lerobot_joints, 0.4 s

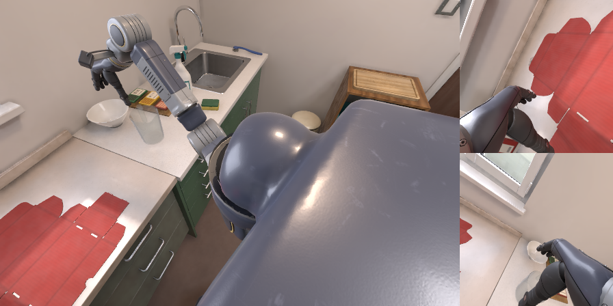R joints 43 65 -21 76 36 -90 -3, 613 -414 1132, 17 4 -99, 98 -8 16, 96, tips 15 -12 123, 21 106 124, 4 106 125, -13 107 122, -28 104 102. L joints -10 54 5 45 -14 -71 -12, 682 159 881, -12 30 -95, -96 22 19, 96, tips 15 12 123, 21 -106 124, 4 -106 125, -13 -107 122, -28 -104 102. Torso joints 612. Base. Head -66 49. Camera 67 -73 1471, 26 -60 -76, -91 -41 0
{"right_j1.pos": 42.7, "right_j2.pos": 65.2, "right_j3.pos": -21.1, "right_j4.pos": 76.2, "right_j5.pos": 36.2, "right_j6.pos": -90.1, "right_j7.pos": -3.4, "right_grip.pos": 100, "right_thumb_x.pos": 15.0, "right_thumb_y.pos": -12.0, "right_thumb_z.pos": 123.1, "right_index_x.pos": 21.1, "right_index_y.pos": 105.7, "right_index_z.pos": 124.2, "right_middle_x.pos": 4.0, "right_middle_y.pos": 106.3, "right_middle_z.pos": 125.3, "right_ring_x.pos": -12.5, "right_ring_y.pos": 106.7, "right_ring_z.pos": 121.6, "right_little_x.pos": -28.1, "right_little_y.pos": 104.4, "right_little_z.pos": 102.2, "left_j1.pos": -9.9, "left_j2.pos": 53.9, "left_j3.pos": 5.3, "left_j4.pos": 44.8, "left_j5.pos": -13.7, "left_j6.pos": -70.6, "left_j7.pos": -12.3, "left_grip.pos": 100, "left_thumb_x.pos": 15.1, "left_thumb_y.pos": 12.0, "left_thumb_z.pos": 123.1, "left_index_x.pos": 21.1, "left_index_y.pos": -105.7, "left_index_z.pos": 124.2, "left_middle_x.pos": 4.0, "left_middle_y.pos": -106.2, "left_middle_z.pos": 125.3, "left_ring_x.pos": -12.5, "left_ring_y.pos": -106.9, "left_ring_z.pos": 121.6, "left_little_x.pos": -28.1, "left_little_y.pos": -104.4, "left_little_z.pos": 102.2, "t1.pos": 612.3, "forward.pos": 0.0, "left.pos": 0.0, "turn_left.pos": 0.0, "pan.pos": -66.0, "tilt.pos": 48.9}

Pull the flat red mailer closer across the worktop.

{"right_j1.pos": 22.6, "right_j2.pos": 60.1, "right_j3.pos": -13.6, "right_j4.pos": 64.3, "right_j5.pos": 16.3, "right_j6.pos": -84.2, "right_j7.pos": -7.3, "right_grip.pos": 100, "right_thumb_x.pos": 14.9, "right_thumb_y.pos": -12.0, "right_thumb_z.pos": 123.1, "right_index_x.pos": 21.1, "right_index_y.pos": 105.6, "right_index_z.pos": 124.3, "right_middle_x.pos": 3.9, "right_middle_y.pos": 106.3, "right_middle_z.pos": 125.3, "right_ring_x.pos": -12.6, "right_ring_y.pos": 106.7, "right_ring_z.pos": 121.6, "right_little_x.pos": -28.1, "right_little_y.pos": 104.3, "right_little_z.pos": 102.2, "left_j1.pos": -10.0, "left_j2.pos": 53.8, "left_j3.pos": 5.3, "left_j4.pos": 45.0, "left_j5.pos": -13.7, "left_j6.pos": -70.7, "left_j7.pos": -12.3, "left_grip.pos": 100, "left_thumb_x.pos": 15.1, "left_thumb_y.pos": 12.0, "left_thumb_z.pos": 123.1, "left_index_x.pos": 21.1, "left_index_y.pos": -105.7, "left_index_z.pos": 124.2, "left_middle_x.pos": 4.0, "left_middle_y.pos": -106.2, "left_middle_z.pos": 125.3, "left_ring_x.pos": -12.5, "left_ring_y.pos": -106.9, "left_ring_z.pos": 121.6, "left_little_x.pos": -28.1, "left_little_y.pos": -104.4, "left_little_z.pos": 102.2, "t1.pos": 612.8, "forward.pos": 0.0, "left.pos": 0.0, "turn_left.pos": 0.0, "pan.pos": -66.0, "tilt.pos": 48.9}
